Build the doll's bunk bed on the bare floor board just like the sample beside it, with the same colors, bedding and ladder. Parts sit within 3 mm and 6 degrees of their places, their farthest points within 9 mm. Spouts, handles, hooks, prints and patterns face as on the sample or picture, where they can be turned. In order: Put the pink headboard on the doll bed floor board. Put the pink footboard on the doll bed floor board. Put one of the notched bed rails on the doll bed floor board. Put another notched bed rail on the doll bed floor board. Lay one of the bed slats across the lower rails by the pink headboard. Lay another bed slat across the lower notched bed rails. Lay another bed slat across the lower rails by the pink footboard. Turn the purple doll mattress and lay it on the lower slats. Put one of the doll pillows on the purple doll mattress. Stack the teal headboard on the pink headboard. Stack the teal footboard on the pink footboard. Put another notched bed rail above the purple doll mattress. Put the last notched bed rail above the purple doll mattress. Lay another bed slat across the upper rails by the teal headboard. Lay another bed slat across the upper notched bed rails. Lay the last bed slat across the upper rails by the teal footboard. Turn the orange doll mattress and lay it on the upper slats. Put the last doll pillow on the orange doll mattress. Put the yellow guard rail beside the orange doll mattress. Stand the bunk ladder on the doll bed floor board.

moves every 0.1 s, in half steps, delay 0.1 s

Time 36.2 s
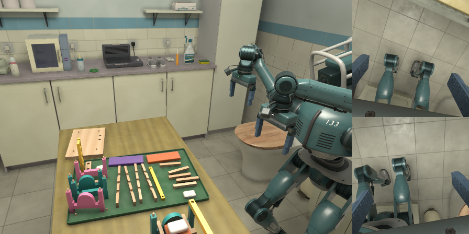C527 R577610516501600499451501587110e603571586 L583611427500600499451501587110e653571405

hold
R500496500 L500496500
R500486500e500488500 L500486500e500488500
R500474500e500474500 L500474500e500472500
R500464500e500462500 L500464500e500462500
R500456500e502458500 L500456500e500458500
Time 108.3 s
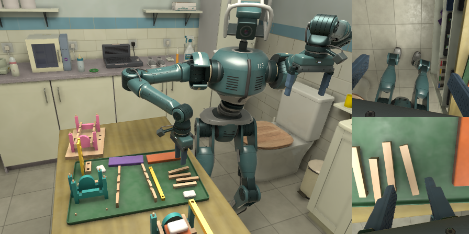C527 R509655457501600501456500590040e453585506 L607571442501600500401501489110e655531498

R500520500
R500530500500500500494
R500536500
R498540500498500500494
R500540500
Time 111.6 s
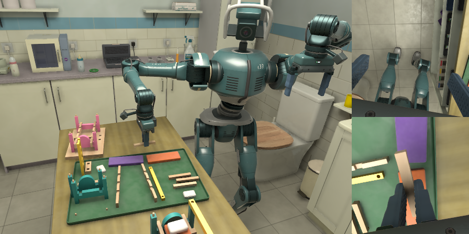C527 R463644477501600500464501593013e446585548 L607571443501600500401501489110e655531498

R405472542500506502500e510504557
R407472542500508500500
R405472540500508500500
R405472542502506501500
R405470542500506502500e508504525
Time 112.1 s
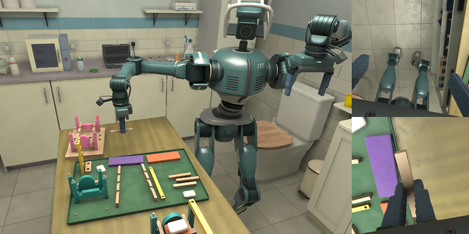C527 R437636488501600500470500595013e449585561 L607571442501600500401501489110e655531498

R405470540500506500500e504502517
R405472540500506500500e501496506
R407474542500506502500e500500502
R409478539500506502500e499498496
R411494539500506502500e495496487
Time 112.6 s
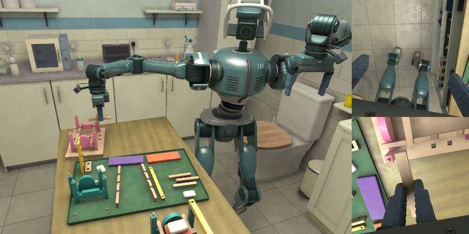C527 R410629499501600499476501597013e449585563 L607571443501600500401501489110e655531498

R414514536500506502500e497498486
R429538530
R453564518500502502500
R473570509
R488558503
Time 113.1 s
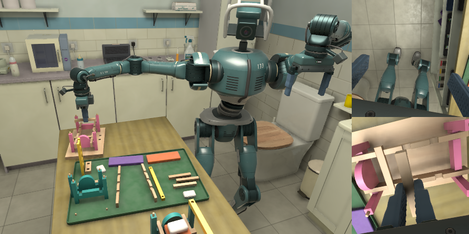C527 R396642505500600500479500598013e448585560 L607571442501600500401501489110e655531498

R498542500
R502526500
R502514500
Re500506500
hold
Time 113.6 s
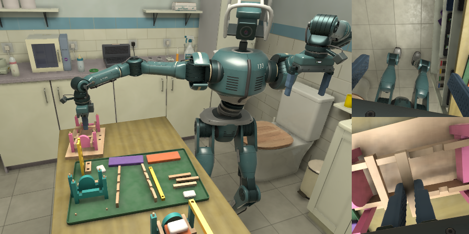C527 R396648505500600500479500598013e448586559 L607571442501600500401501489110e655531498

hold
hold
R500506500
R500514500
R500516500
R500514500
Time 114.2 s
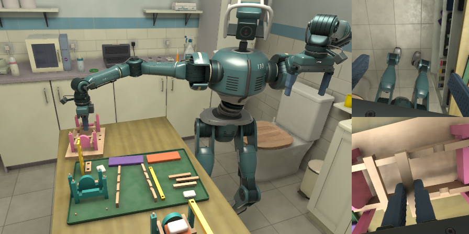C527 R396650505500600500479500598013e448587559 L607571442501600500401501489110e655531498

R500512498
R500512500
R498512500
R498514500
R500512500
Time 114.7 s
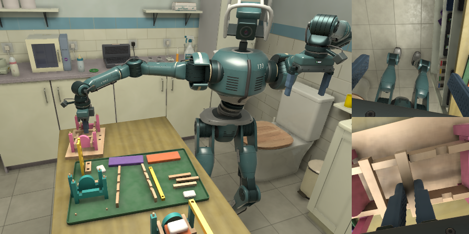C527 R396654505500600500479500598013e448587558 L607571442501600500401501489110e655531498

R500510500
hold
hold
hold
R500504500500500500510
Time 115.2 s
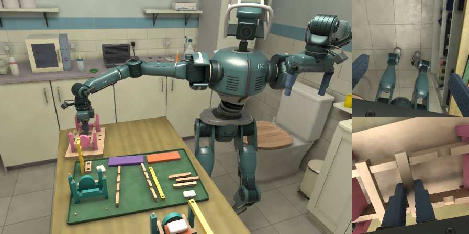C527 R396655505500600500479500598013e448587558 L607571443501600500401501489110e655531498

R500504500500500500508
R500502500
hold
R500492500
R500484500
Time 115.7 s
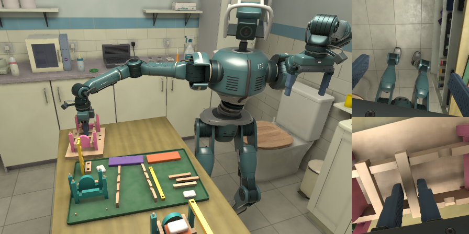C527 R396655505500600499479500598021e448587558 L607571442501600500401501489110e655531498

R500470500e501504504
R500454500
R508438498
R520422491
R540424480500500500503
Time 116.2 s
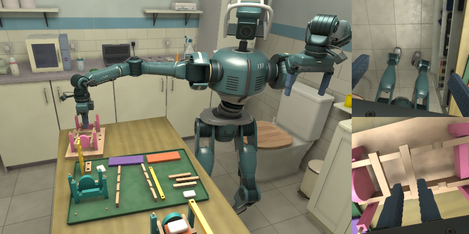C527 R398640504499600499479501598021e448585561 L607571442501600500401501489110e655531498

R564444468e503494512
R581470459500500498504e502504508
R587492454e500504502
R591508453e500502498
R591518453500500500500e499504494
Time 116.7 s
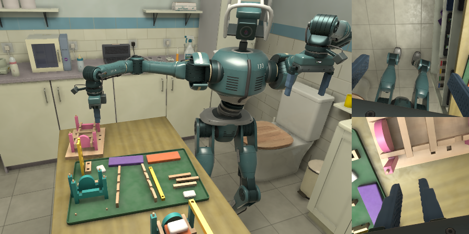C527 R422634492500600499479501598025e449585563 L607571442501600500401501489110e655531498

R591520453500500500504
R591520453
R589520453
R590520455
R591520453500500500503e491500457
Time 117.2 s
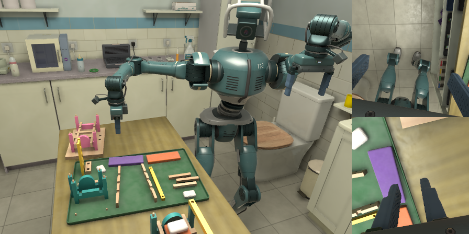C527 R448639480500600500479500598032e447584556 L607571442501600500401501489110e655531498

R591520453e491504449
R591518453
R589518453
R589520453500498498504
R589520453
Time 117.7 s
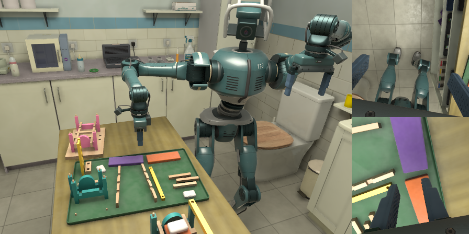C527 R470644468500600500478500598036e445584538 L607571442501600500401501489110e655531498

R591518453
R590518455
R589518453500500500503
R589520453
R591520453e531500408
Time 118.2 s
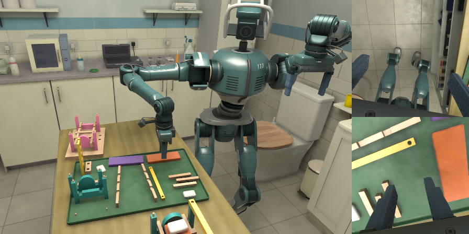C527 R499650454500600501478499598039e450585513 L607571442501600500401501489110e655531498

R590518455e538498412
R582516457498500499503
R573516463
R555512474
R535506483
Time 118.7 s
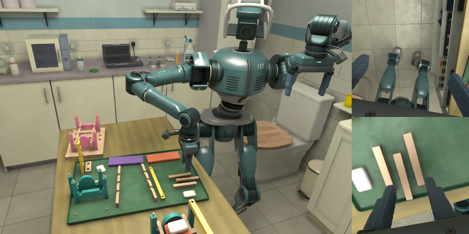C527 R517654445501600501478500598042e461586493 L607571442501600500401501489110e655531498

R518502489
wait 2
R500500500
hold
R500504500500500500494
R500512500
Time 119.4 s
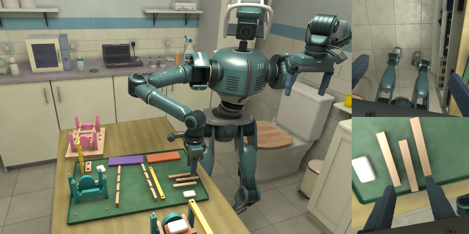C527 R520655444501600500478500598042e462586491 L607571442501600500401501489110e655531498

R500522500500500500494
R500526500502500500494
R499528502
R500530502500498500494
R500530500
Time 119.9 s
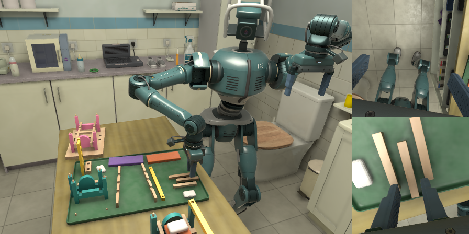C527 R519661444501600501478499598025e463589490 L607571442501600500401501489110e655531498

R500528500500500500494
R500526500
R500522500
R500514500
hold
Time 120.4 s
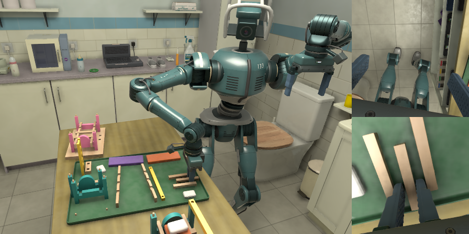C527 R520668444501600501478499597017e464591489 L607571442501600500401501489110e655531498

hold
hold
R500500500500500500494
hold
hold
R500500500500500500496
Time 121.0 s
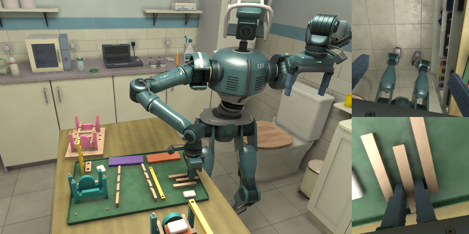C527 R520669444501600501478499597013e464591489 L607571442501600500401501489110e655531498

hold
R500500500500500500496
R500494500500500500504
R498484500
R489468507
R473454515
R451454529
R428462543500500500500
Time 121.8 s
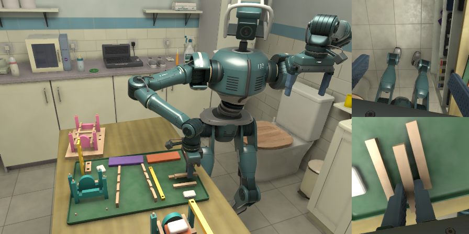C527 R515661446501600500478500597012e459588496 L607571442501600500401501489110e655531498

R416472550
R412480553
R411486555
R411486555
R411486555
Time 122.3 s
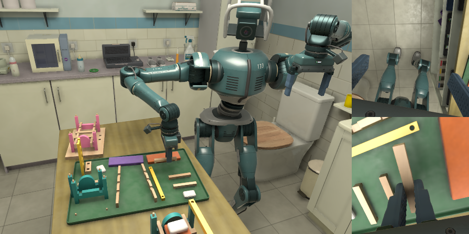C527 R489654462501600500478500597012e447585523 L607571442501600500401501489110e655531498

R411486555
R411486555e492498593
R408484554e500502591
R410484553500502502500e504502583
R413484555e509498576
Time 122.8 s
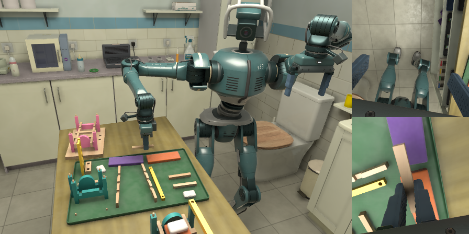C527 R464649476501600500478501598012e446584549 L607571442501600500401501489110e655531498

R411486555e513498569
R410486553e515500560
R410486553e515502552
R413486555e515500544
R413484555e513498536
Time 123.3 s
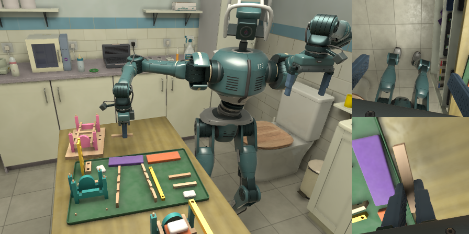C527 R441646490500600500478501598012e450584566 L607571442501600500401501489110e655531498

R412484553e512500530
R410486553
R412486553
R411486555
R414486552500500500500e498502499
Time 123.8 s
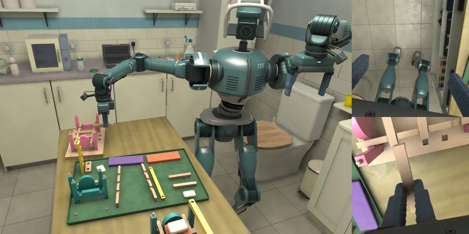C527 R416641505500600499478501598012e452583571 L607571442501600500401501489110e655531498

R417496549e496506491
R423510546e492502485
R441524535e494508483
R467534518
R487534505
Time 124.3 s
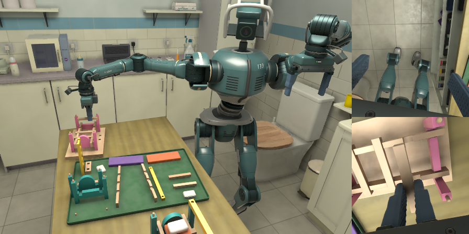C527 R396645517500600499478501598012e451585568 L607571442501600500401501489110e655531498

R496526501
R500516500
R500506500500502500500
hold
hold
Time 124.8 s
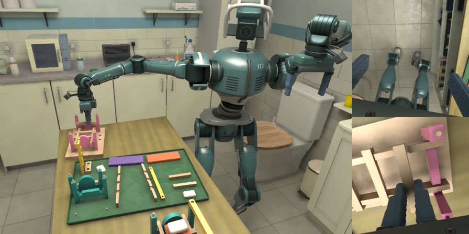C527 R396649517500600499479501598012e451585568 L607571442501600500401501489110e655531498

R500506500
R500512500
R500514500
R500514500
R500512500
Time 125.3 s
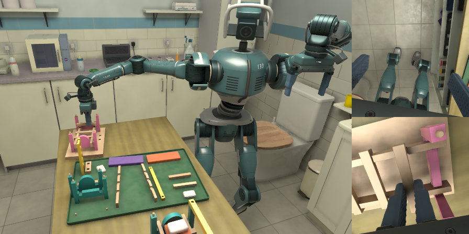C527 R396651517500600499479501598012e451586568 L607571442501600500401501489110e655531498

R500512500
R500512500
R502514500
R502512500
R500508500
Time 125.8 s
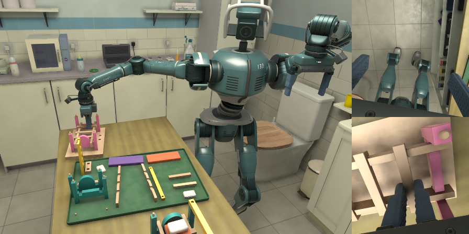C527 R396655517500600499479500598012e451587567 L607571442501600500401501489110e655531498

R500504500
R500502500
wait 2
R500502500500498500510
R500502500500498500508
hold
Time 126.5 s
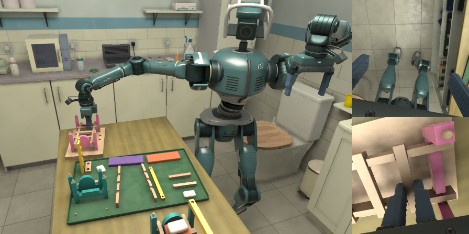C527 R396656517500600500478500598021e451587567 L607571442501600500401501489110e655531498

hold
R500494500
R500482500
R501466498
R503448497e499492502
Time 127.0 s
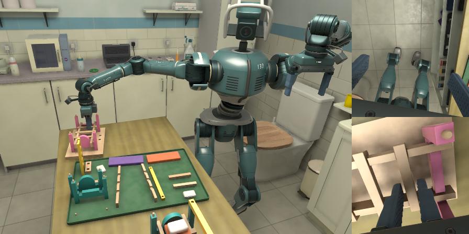C527 R396652517500600499478501598020e451585568 L607571442501600500401501489110e655531498

R517438485500502500507e502488508
R539436466e500486506
R559446448502500500513e498492500
R572466435e498494490
R579486427500502498510e494498483
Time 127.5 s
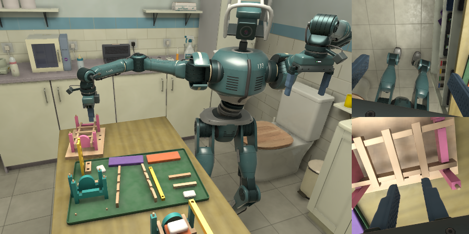C527 R406637508500600500479500598037e451583568 L607571443501600500401501489110e655531498

R581498426
R581502428500502500510
R583502426
R579504429500500500510
R577508429e486506452
